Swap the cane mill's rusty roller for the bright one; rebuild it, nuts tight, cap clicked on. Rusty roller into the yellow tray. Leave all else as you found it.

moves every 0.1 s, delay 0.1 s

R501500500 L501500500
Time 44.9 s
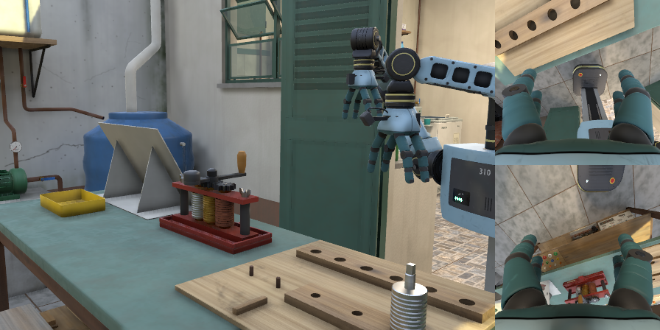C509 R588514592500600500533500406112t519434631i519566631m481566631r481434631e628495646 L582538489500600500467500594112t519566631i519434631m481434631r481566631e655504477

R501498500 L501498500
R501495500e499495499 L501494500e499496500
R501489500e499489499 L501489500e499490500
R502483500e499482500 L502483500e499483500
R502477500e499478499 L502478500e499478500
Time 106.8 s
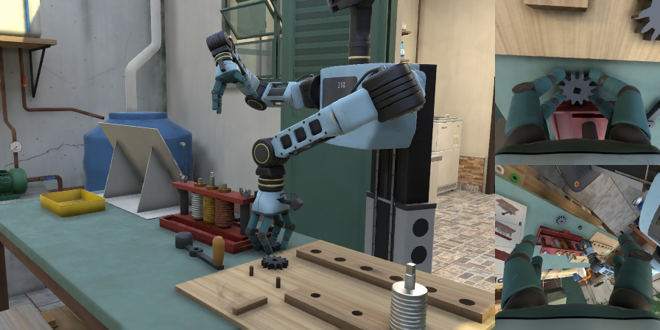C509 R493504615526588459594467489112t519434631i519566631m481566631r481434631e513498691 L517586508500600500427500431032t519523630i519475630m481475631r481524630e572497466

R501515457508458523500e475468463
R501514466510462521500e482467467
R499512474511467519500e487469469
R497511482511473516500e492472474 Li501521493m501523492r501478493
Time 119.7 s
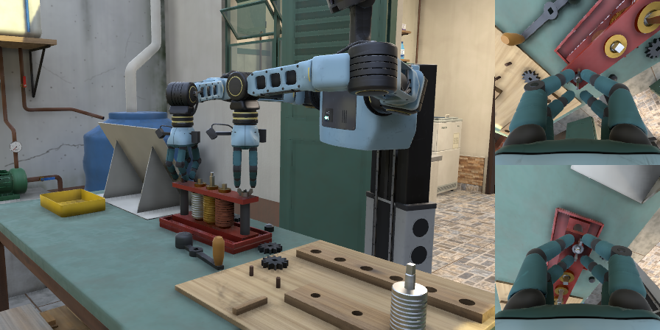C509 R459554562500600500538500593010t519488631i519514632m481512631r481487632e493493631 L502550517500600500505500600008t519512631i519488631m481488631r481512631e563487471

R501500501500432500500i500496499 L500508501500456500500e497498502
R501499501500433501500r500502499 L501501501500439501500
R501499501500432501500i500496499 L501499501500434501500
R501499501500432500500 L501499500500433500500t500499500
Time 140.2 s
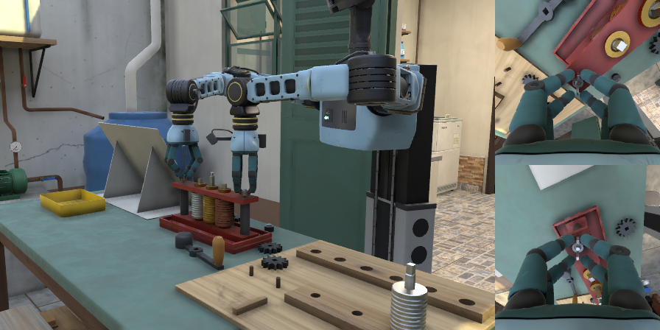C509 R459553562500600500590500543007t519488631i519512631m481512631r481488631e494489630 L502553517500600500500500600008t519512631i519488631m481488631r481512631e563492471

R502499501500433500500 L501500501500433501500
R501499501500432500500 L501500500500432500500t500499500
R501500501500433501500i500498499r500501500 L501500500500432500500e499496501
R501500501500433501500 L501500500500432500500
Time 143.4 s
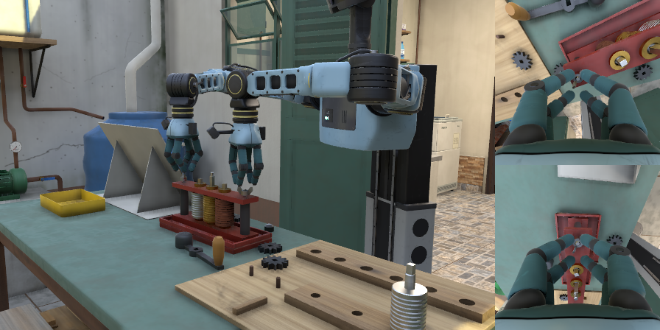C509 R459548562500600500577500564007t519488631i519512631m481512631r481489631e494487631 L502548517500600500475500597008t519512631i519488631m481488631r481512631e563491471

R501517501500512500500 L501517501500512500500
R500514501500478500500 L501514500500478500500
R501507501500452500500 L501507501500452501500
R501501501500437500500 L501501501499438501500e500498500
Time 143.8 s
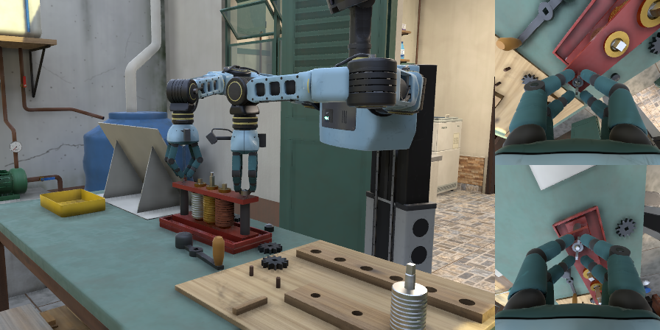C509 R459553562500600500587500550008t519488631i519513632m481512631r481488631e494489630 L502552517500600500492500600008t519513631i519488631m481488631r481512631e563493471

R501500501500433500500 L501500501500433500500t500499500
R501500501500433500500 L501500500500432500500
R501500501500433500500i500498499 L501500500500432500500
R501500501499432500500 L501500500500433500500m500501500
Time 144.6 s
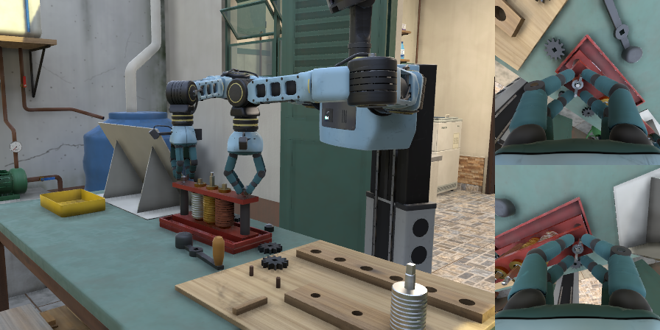C509 R459553562501600500453501588009t519488631i519513631m481512631r481487631e493491631 L502553517500600500400500496009t519513632i519488631m481487631r481512631e563492471

R501499501500432501500r500502500 L501500500500433500500m500502500
R501499500500432500500i500497499 L501500501500433500500e497498502
R501499501500432500500 L501500501500432500500
R501500501500433500500 L501499501500432500500m500503499
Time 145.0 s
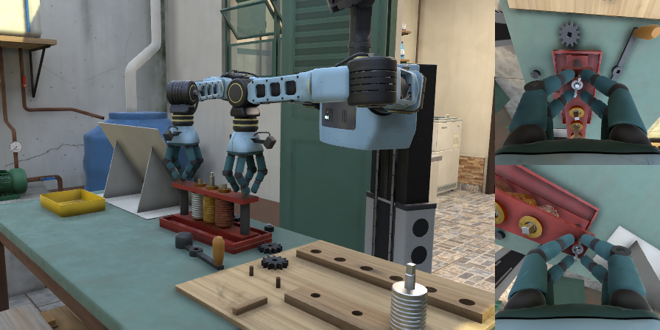C509 R459553562500600500403500525008t519488631i519513631m481512631r481487632e493492631 L502553517500600500435500424008t519512631i519488631m481487632r481512631e563492471

R501500501500439500500 L501499501501439500500m500502499
R501500501500460500500i500497499r500503499 L501499501501460500500t500501500m500500499
R501499501500481500500 Lm500499500
Ri500497499
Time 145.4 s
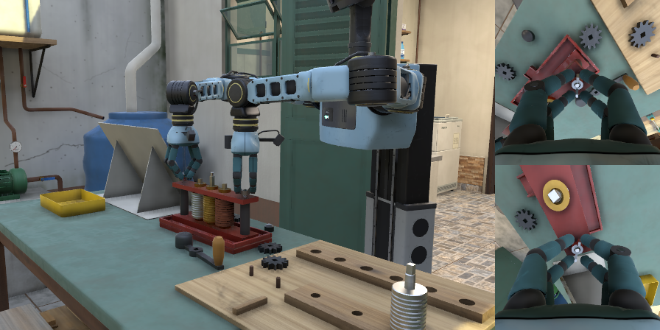C509 R459553562500600500411500454008t519488631i519512631m481512631r481487632e493493631 L502553517500600500503500400006t519511631i519488631m481489631r481512631e563492471

hold
Rr500503499
hold
Rr500503498
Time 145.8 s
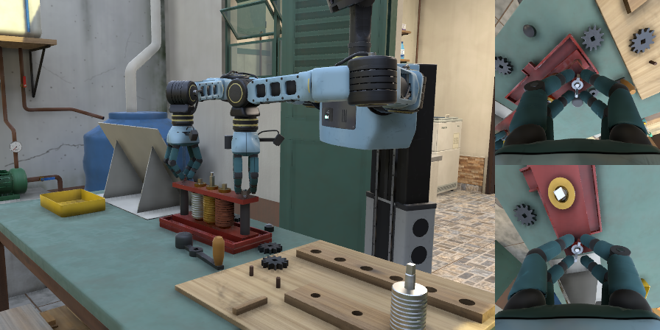C509 R459553562500600500413500451007t519488631i519512631m481512631r481488632e493493631 L502553517500600500507500400007t519512631i519488631m481488631r481512631e563492471

Ri500498499
hold
hold
R501489502
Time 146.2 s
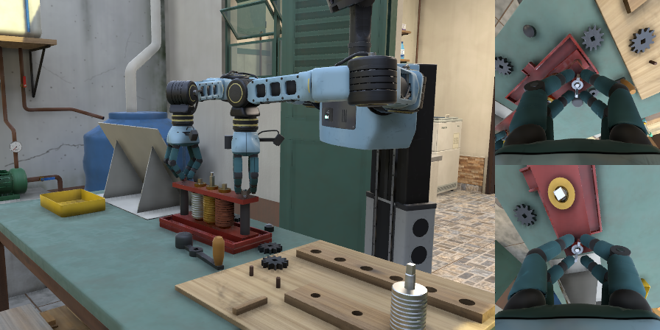C509 R459553562500600500413500451007t519488631i519511631m481512631r481488631e493493631 L502553517500600500507500400007t519512631i519488631m481488631r481512631e563492471

R501481502500504500500
R501482501500523500500
R502490501500545500500i500500501r500500501
R501497501500560500500i500501501r500499501e501495497
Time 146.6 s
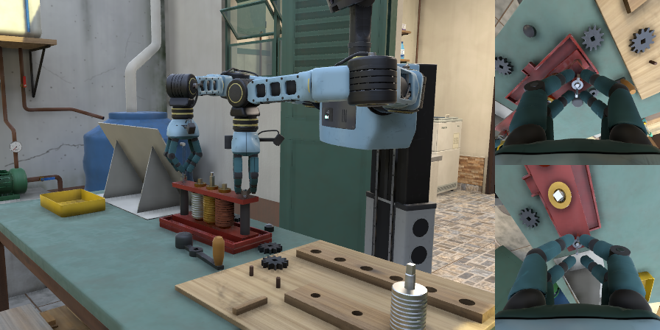C509 R459548562500600500407500464006t519488631i519510630m481512631r481490630e493491631 L502553517500600500507500400007t519512631i519488631m481488631r481512631e563492471

R501499501500566500500i500502501r500498501
R501500501500567500500
R501499501500568500500
R501499501500567500500
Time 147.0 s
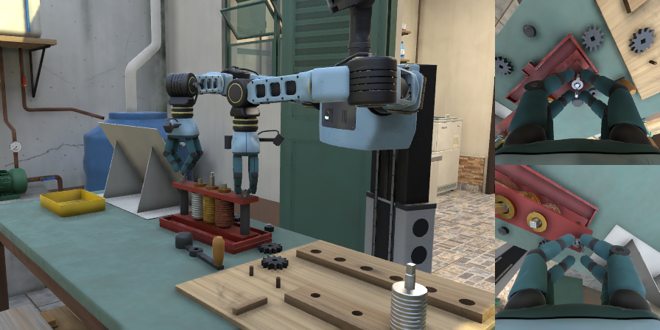C509 R459547562500600500409500542007t519488631i519512631m481512631r481488631e494489631 L502553517500600500507501400007t519512631i519488631m481488631r481512631e563492471

R501499501500567500500
R501500501500567500500
R501500501500568500500
R501500501500568500500e501495497
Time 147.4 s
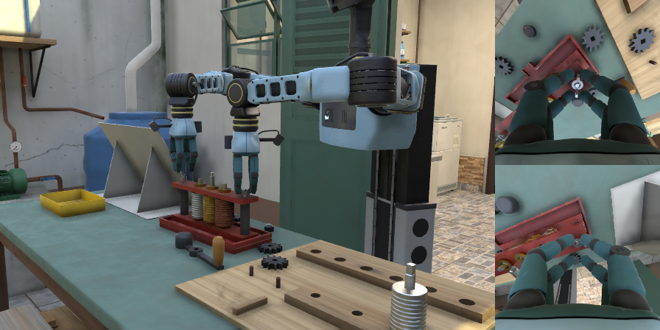C509 R459547562501600500470500595007t519488631i519512631m481512631r481488631e494489631 L502553517500600500506500400007t519512631i519488631m481488631r481512631e563492471

R501499501500568500500
R502499501500567500500
R502499501500567500500
R501499501500567500500
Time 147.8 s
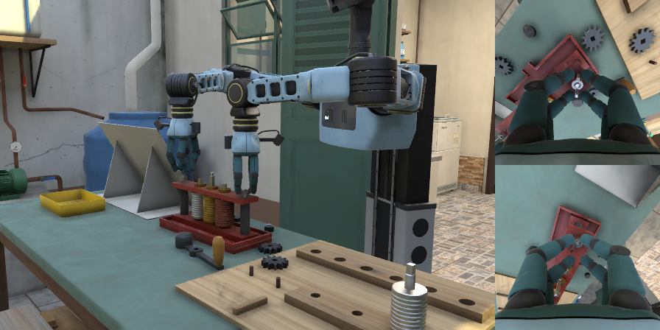C509 R459548562500600500559500581007t519488631i519512631m481512631r481488631e494487631 L502553517500600500506500400007t519512631i519488631m481488631r481512631e563492471

R501501501500564500500
R501509501500545500500
R501517501500520500500
R501515501500489500500
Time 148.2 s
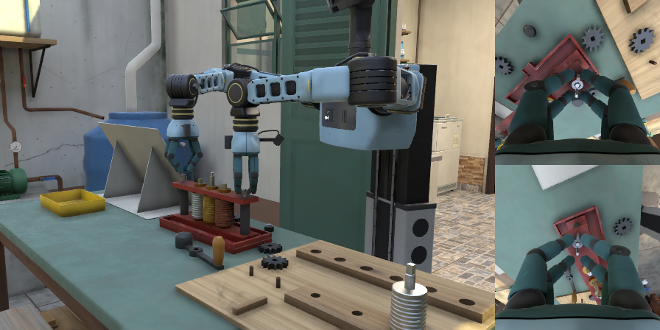C509 R459549562500600500593500536007t519488631i519512631m481512631r481488631e494486631 L502553517500600500507500400007t519512631i519488631m481488631r481512631e563492471

R501508502500466500500
R501502501500452500500
R501500501500448500500
R501500501500447501500
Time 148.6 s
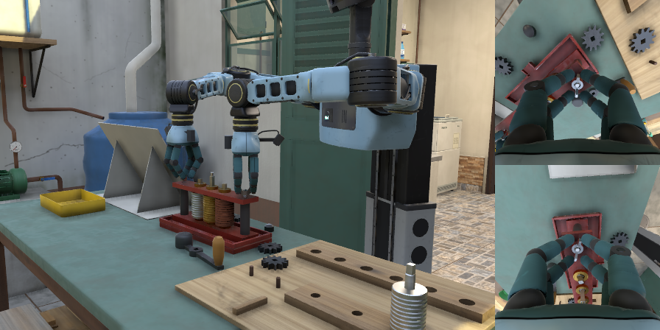C509 R459552562500600500572500569009t519488631i519513632m481512631r481487631e494489631 L502553517500600500506500400007t519512631i519488631m481488631r481512631e563492471

R501500501500448501500i500498499
R501500501500448500500r500502500
R501499501500450500500
R501499501499465500500r500501500
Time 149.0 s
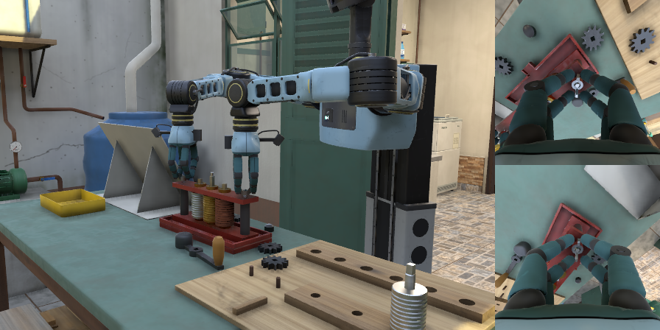C509 R459553562500600500517500599008t519488631i519512631m481512631r481488631e494490630 L502553517500600500507500400007t519512631i519488631m481488631r481512631e563492471

hold
R501499502500495500500
hold
hold
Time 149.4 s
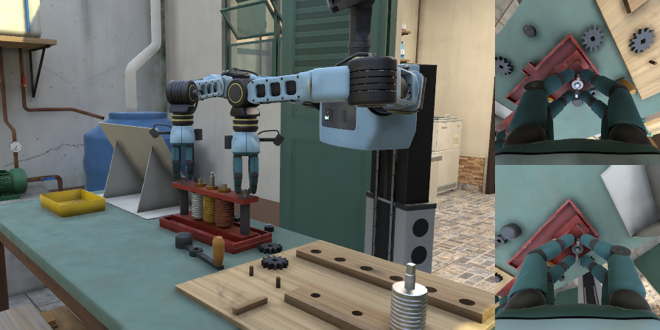C509 R459552562500600500494500600007t519488631i519512631m481512631r481488631e493490631 L502553517500600500506500400007t519512631i519488631m481488631r481512631e563492471

R501500501
Rt500505500i500496500m500495500r500505500 Lt500496500i500504500m500505500r500496500
L501500502
R501500501t500505500i500496500r500505500 Lt500495500i500504500m500505500r500496500e497498502
Rt500502499i500499499m500499499r500502499 L501501501t500499500i500501500m500502500r500499500
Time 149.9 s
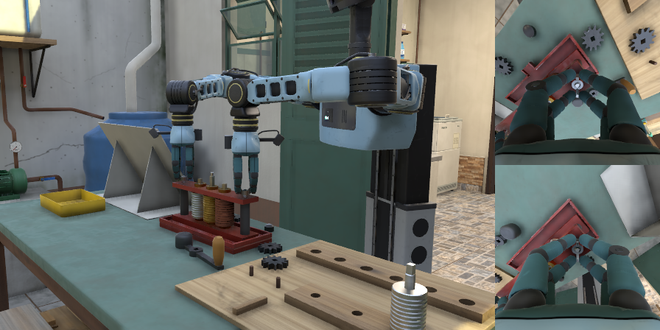C509 R459553562500600500494500600002t519491631i519510631m481509631r481491631e493490631 L502553517500600500507500400003t519509631i519490631m481491631r481509631e563492471

Rt500508496i500488495m500488495r500512494 L501500501t500493497i500511495m500511495r500489495
R501496501t500514492i500479488m500479488r500522487 L501496501t500487492i500521488m500521488r500479488
R501493501t500517491i500474485m500474485r500526484 L501493501t500484490i500526484m500525484r500474484
Rt500516491i500475485 Lt500485492i500525485r500475485
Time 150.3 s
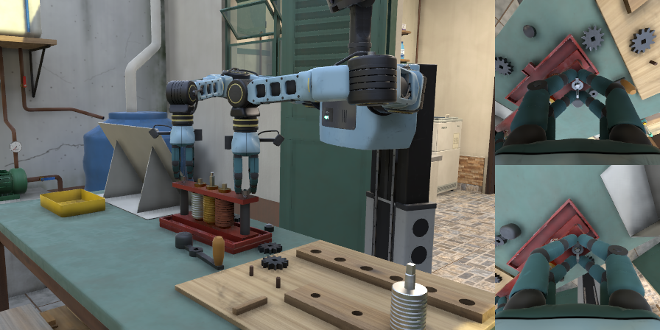C509 R459552562500600500494500600000t519493630i519508630m481508631r481493631e493490631 L502553517500600500506500400000t519507630i519492630m481493631r481508630e563492471

Li500524486r500476486
hold
hold
R504489504500495500500 L503489503499501500500
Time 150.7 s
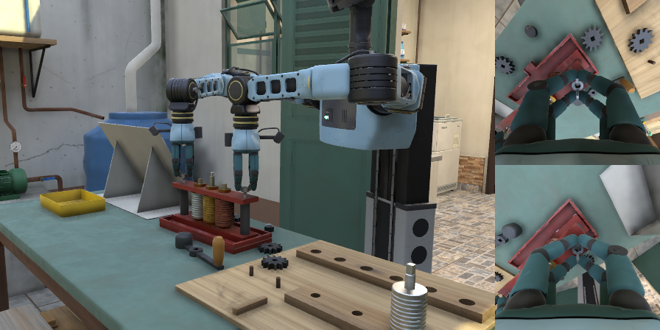C509 R459551562500600500494500600000t519494630i519508630m481507630r481493631e493490631 L502551517500600500506500400000t519507630i519493630m481493630r481507630e563491471

R508481509500488500500 L508482506499504500500
R515485518500475500500 L522487516500512500500
R522497526499464500500e498495532 L535503526500520500500
R523509529500457500500 L542519531500528500500
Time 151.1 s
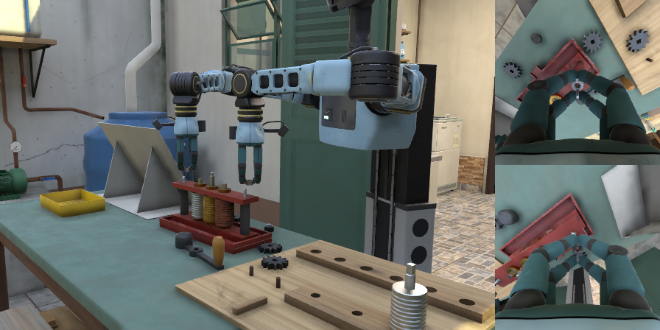C509 R463547567500600500469500595000t519494630i519508630m481507630r481493631e493487638 L508548521500600500494500400000t519507630i519493630m481493630r481507630e565490470

R522515527500454500500 L542531532500533500500e502509498
R519517523500453500500 L539540529500536499500
R517519520500453499500 L535546526500536499500
R516520519500454499500 L529550521500534499500
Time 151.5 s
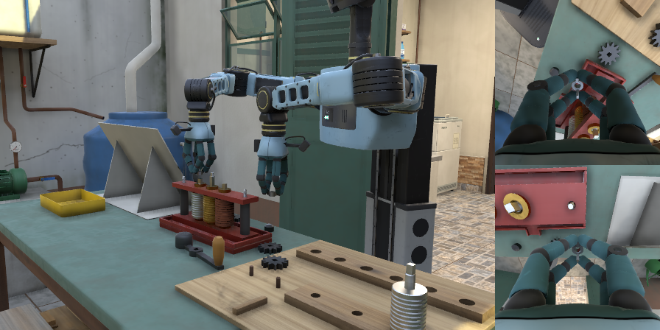C509 R469552575499600499427500568000t519494630i519508630m481507630r481493631e493488647 L520559531499600499459499409000t519507630i519493630m481493630r481507630e565493469

R515520518501454500500 L524551517501530500500
R515521517500453500500 L516548511501523500500
R514522516500453500500 L509543506500515500500
R513524515500453500500 L504533502500507500500
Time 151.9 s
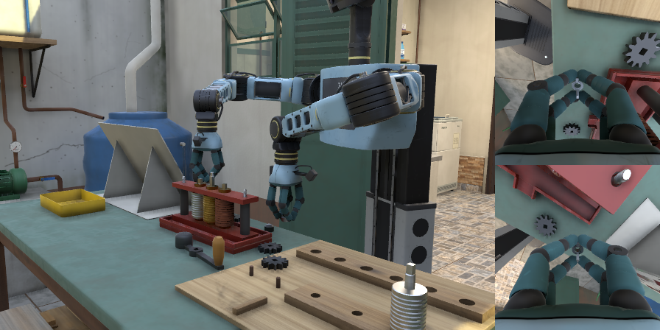C509 R474559581500600500402500518000t519494630i519508630m481507630r481493631e493491654 L528577536500600500430500428000t519507630i519493630m481493630r481507630e563501471

R512527514500453500500 L502524501e496508503
R511530513501454500500e501511506 L501513500
R510534512501455500500e501510505 L501505500
R508537509500461500500
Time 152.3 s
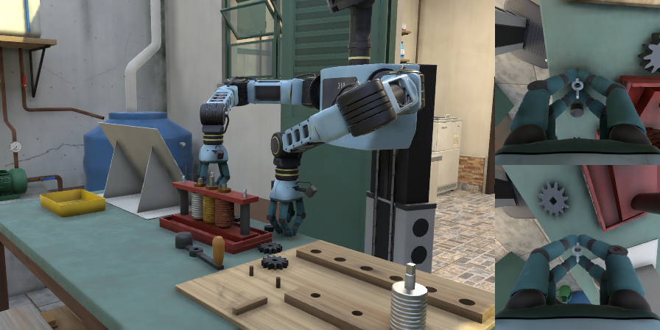C509 R478569586500600500408500461000t519494630i519508630m481507630r481493631e494496658 L528585536500600500428500431000t519507630i519493630m481493630r481507630e561505472

R506539505500469500500
R503533503500481500500
R502525501
R502514500
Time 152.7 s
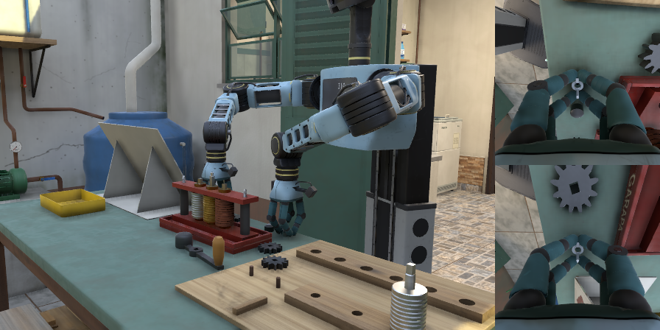C509 R480582588500600500427500432000t519494630i519508630m481507630r481493631e494500658 L528585536500600500428500431000t519507630i519493630m481493630r481507630e561505472

R501506500
hold
hold
Rt500515493i500475485
hold
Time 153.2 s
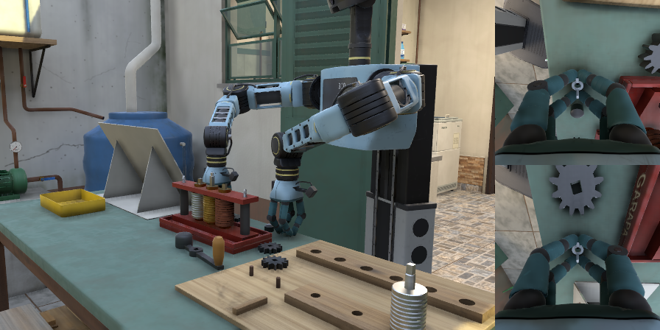C509 R480585587500600500428500431000t519494630i519508630m481507630r481493631e494502658 L528585536500600500428500431000t519507630i519493630m481493630r481507630e561505472

L500500500
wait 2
R501500501t500508496i500487493m500487493r500513493 L500500500t500493497i500513494m500513494r500487494
R501499501t500500499i500499500m500499500r500499500 Lt500501500i500501500m500501500r500501500
Rt500498500i500502500m500502500r500498500 Lt500502500i500498500m500498500r500502500
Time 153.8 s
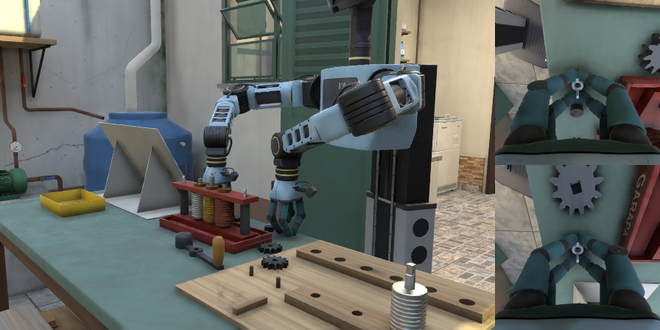C509 R480585587500600500428500431000t519493630i519508630m481507630r481493631e494502658 L528585536500600500428500431000t519507630i519493630m481493630r481508630e561505472

R500498500t500496500i500504500m500504500r500496500 L500498500t500504500i500496500m500496500r500504500
R500491500t500491500i500509500m500509500r500491500 L500488500t500510500i500489500m500488500r500510500
R501483500t500490500i500510500m500510500r500491500 L499475500t500523501i500477500m500476500r500523500
R501477501t500494500i500505500m500506500r500494500 L491460501t500527501i500472500m500472500r500527500
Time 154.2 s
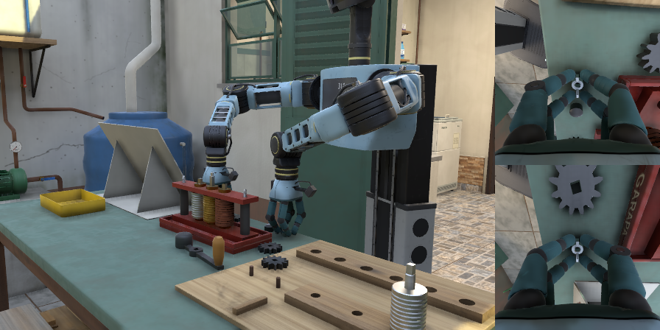C509 R480583587500600500427500431012t519486631i519514631m481514631r481486631e494501658 L528583536500600500428500431015t519516630i519485631m481485631r481515631e562503472

R502476501 L483450502i500479500r500521500
R501483501 L474445503
L468443503e487474509
L464444503e485475511
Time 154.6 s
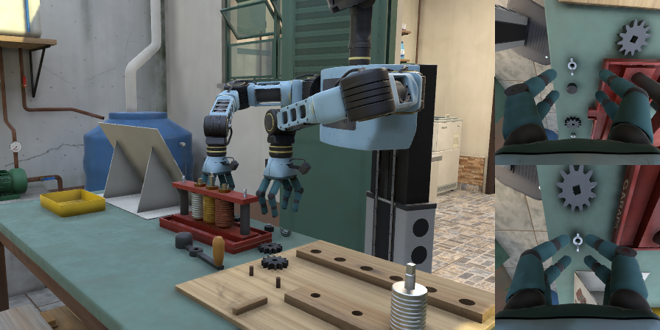C509 R480576588500600500427500431020t519482631i519518631m481518631r481482631e494498659 L523568536500600500428500431061t519539631i519462631m481462631r481538631e561498472

L462445503t500501500e483474515
L460448503e481477518
L457450504e479480521
L454454504
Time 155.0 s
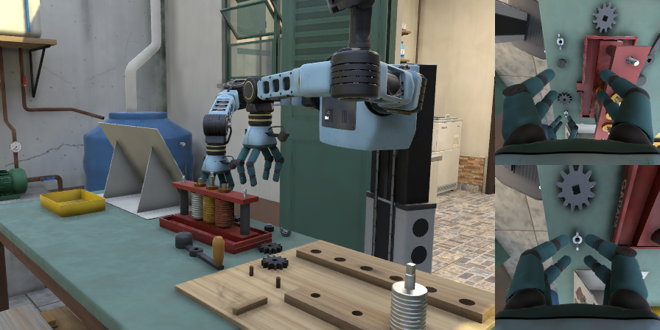C509 R480576588500600500427500431019t519482631i519518631m481518631r481482631e494498659 L509549537500600500428500431064t519540631i519460631m481460631r481540631e555488477

L450461504
L448480504
L449501504
L461524503
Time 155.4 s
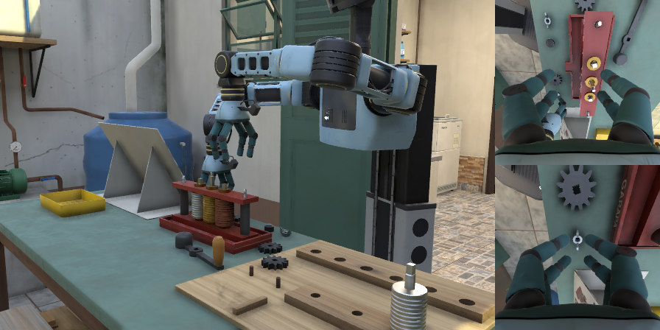C509 R480576588500600500427500431019t519482631i519518631m481518631r481482631e494498659 L492535539501600500428501431064t519540631i519460631m481460631r481540631e547484486

L476538502
L490541500
L497535499
L500521499
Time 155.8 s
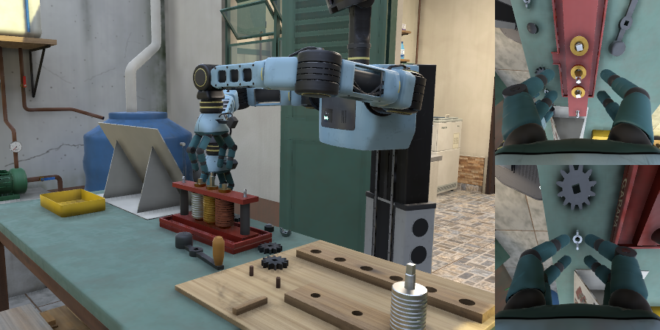C509 R480576588500600500427500431019t519482631i519518631m481518631r481482631e495498659 L480545540501600500428501431064t519540631i519460631m481460631r481540631e541489493

hold
hold
hold
hold
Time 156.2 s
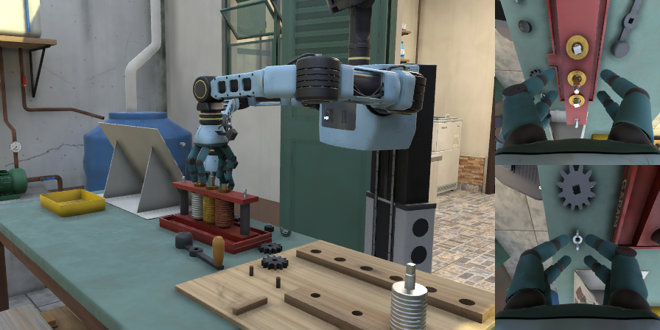C509 R480576588500600500427500431019t519482631i519518631m481518631r481482631e495498660 L480550539500600500428500431064t519540631i519460631m481460631r481540631e541491492

hold
hold
R501500499 L502500500
hold
R501499499
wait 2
L502505499500501500500
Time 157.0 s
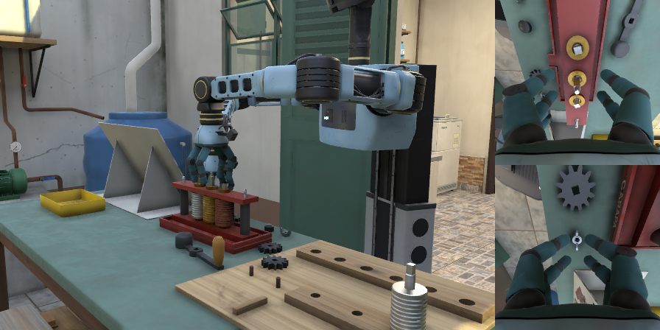C509 R480576587500600500427500431019t519482631i519518631m481518631r481482631e494498659 L480551539500600500428500431064t519540631i519460631m481460631r481540631e541491492

L502510499
L502515500
L501515500
L501516500
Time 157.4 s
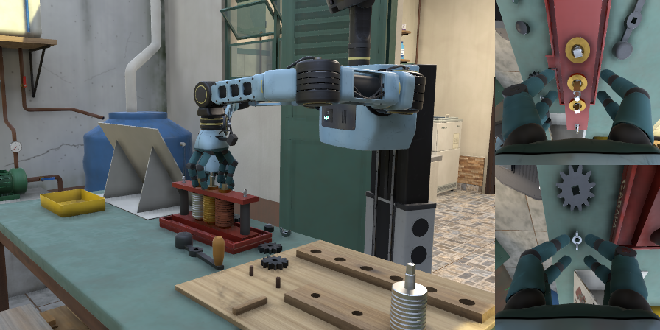C509 R480576587500600500427500431019t519482631i519518631m481518631r481482631e494498659 L480554539500600500427500431064t519540631i519460631m481460631r481540631e541492492

L502515500
L502511500
hold
hold
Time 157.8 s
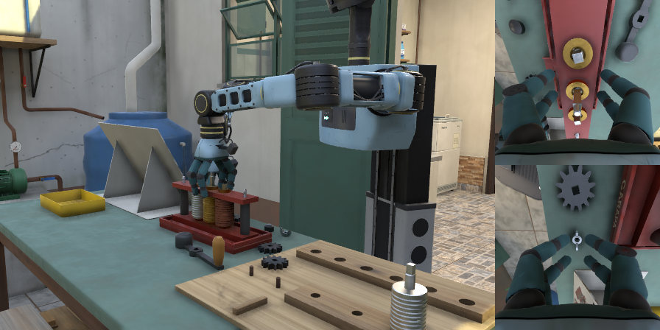C509 R480576587500600500427500431019t519482631i519518631m481518631r481482631e494498659 L480559539500600500427500431064t519540631i519460631m481460631r481540631e540495492

L501499500
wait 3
L501500500t500488500i500512500m500512500r500488500
hold
Lt500496500i500503500m500504500r500496500
Lt500490497i500517496m500517496r500483496
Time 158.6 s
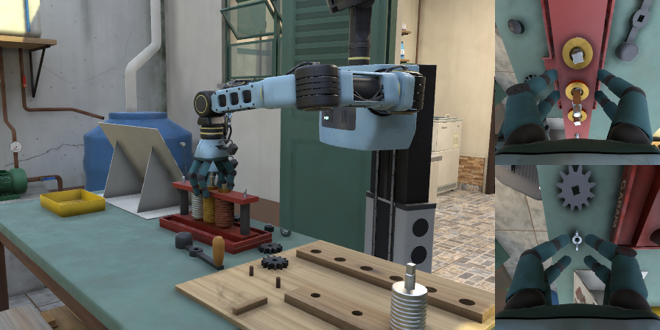C509 R480576587500600500427500431019t519482631i519518631m481518631r481482631e494498659 L480559539500600500427500431049t519532631i519467631m481467631r481533631e540495492

Lt500475491i500539485m500538485r500462485
Lt500463483i500553469m500553469r500448469
Li500553469m500553469r500448469
Li500553468m500553468
hold
L502497500
L502486500
L502472500
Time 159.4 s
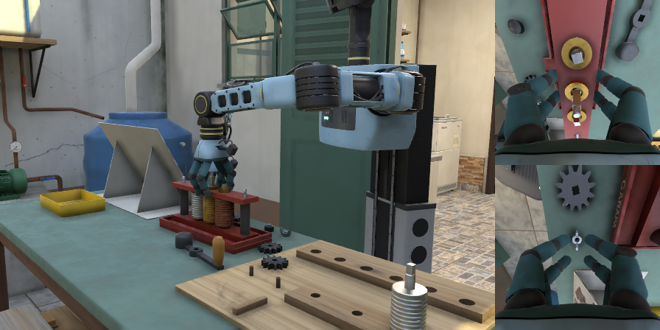C509 R480576587500600500427500431019t519482631i519518631m481518631r481482631e494498659 L480559539500600500427500432045t519529630i519469631m481469631r481530630e541495492

R502499500 L501451500
L504434499
L515433492
L527442482
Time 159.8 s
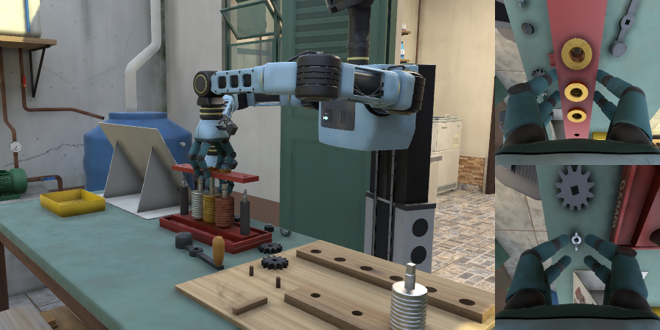C509 R480576587500600500427500431019t519482631i519518631m481518631r481482631e494498659 L481544539500600500427500431045t519529630i519469631m481469631r481530630e541490492

L540463470500501500500
L548481461
L553497456e547503457
L554504455e553505459
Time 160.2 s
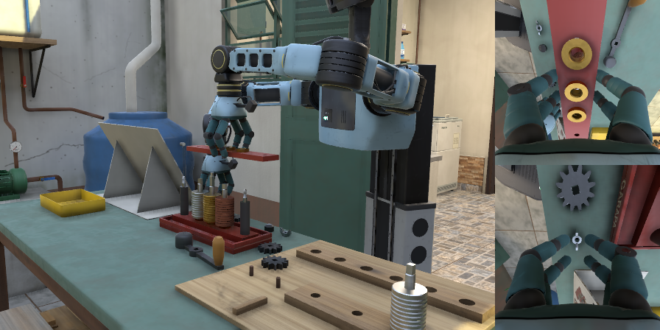C509 R480576587500600500427500431019t519482631i519518631m481518631r481482631e494498659 L496533526499600500427500432045t519529630i519469631m481469631r481530630e556485477

L553509455500501499500e554508465
L552512456e558511469
L551514457e560515474
L551515457e562516480
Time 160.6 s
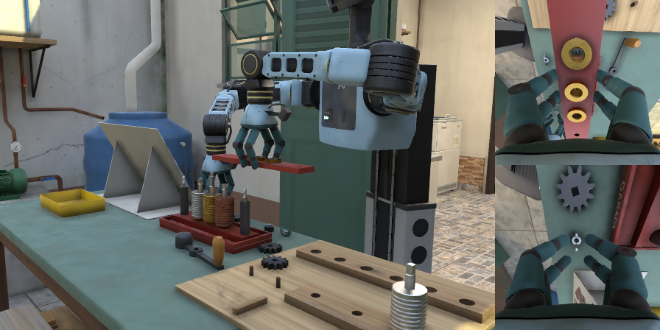C509 R480576587500600500427500431019t519482631i519518631m481518631r481482631e494498659 L512538512499600500426500433045t519529630i519469631m481469631r481530630e571487467

L550517457500501500500e565516486
L549520457e567515492
L548523458
L547526460499501499500
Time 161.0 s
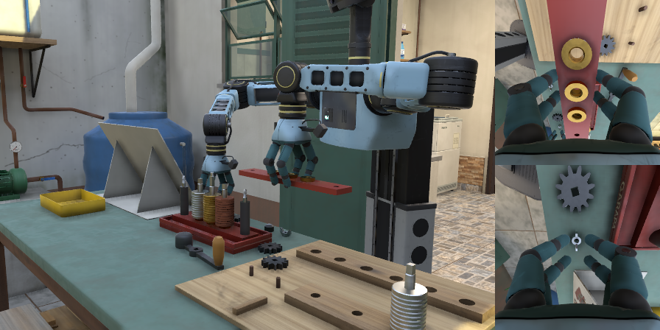C509 R480576587500600500427500431019t519482631i519518631m481518631r481482631e494498659 L529546496499600501425500433045t519529630i519469631m481469631r481530630e595493461

L545530462
L542534464
L537540468
L531545473
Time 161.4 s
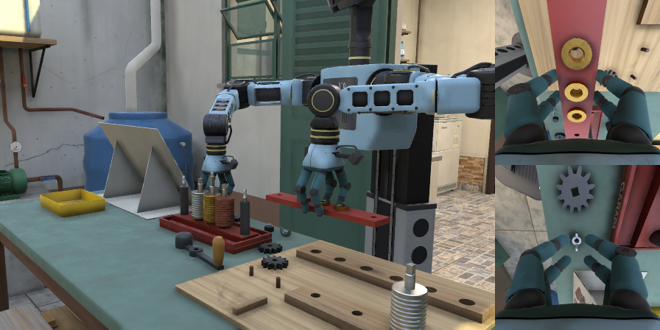C509 R480576587500600500427500431019t519482631i519518631m481518631r481482631e494498659 L544558482499600501425500434045t519529630i519469631m481469631r481530630e617497464

L522546482e515504507
L513542490e501504502
L506533497e495504499
L502522501500501500500
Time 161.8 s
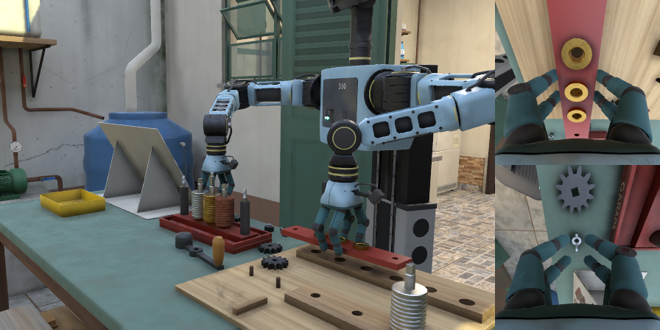C509 R480576587500600500427500431019t519482631i519518631m481518631r481482631e494498659 L551576475500600500425500434045t519529630i519469631m481469631r481530630e625499467

L501510502
hold
hold
hold
